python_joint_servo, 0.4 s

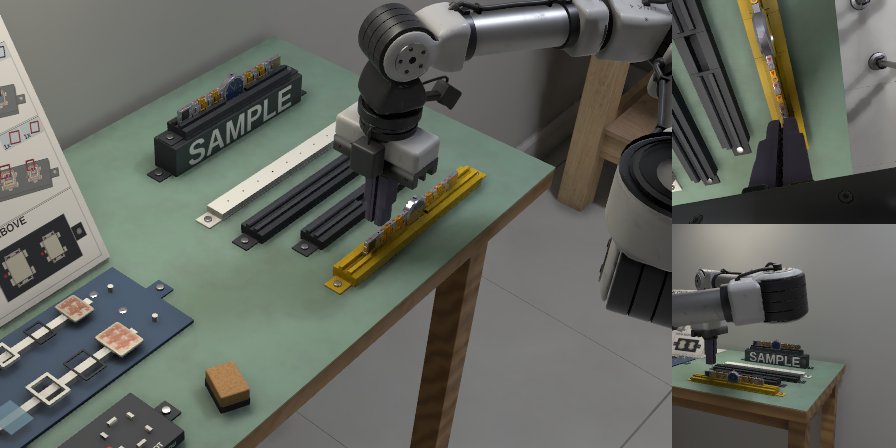R joints 86 98 -78 133 104 -93 -28, 563 -108 890, 0 -1 -100, -97 24 0, 2. Torso joints 546. Camera 227 855 1688, 29 -72 -63, -90 -42 7
arm.servo_j([1.499, 1.712, -1.361, 2.325, 1.810, -1.631, -0.486])
arm.gripper.move(0.002)
torso.move(0.546)

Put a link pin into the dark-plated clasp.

arm.servo_j([1.500, 1.708, -1.370, 2.328, 1.803, -1.628, -0.484])
arm.gripper.move(0.000)
